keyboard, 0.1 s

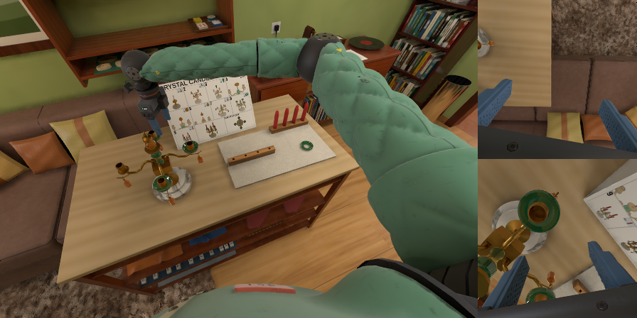R -295 463 549, 1 100 -3, 12 3 99, 76. L -716 141 288, 0 100 0, -99 0 -17, 110. Base. Head -9 50. Camera 698, -2 78 63, 100 3 0

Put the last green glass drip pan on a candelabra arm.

R> d24 f3 w3
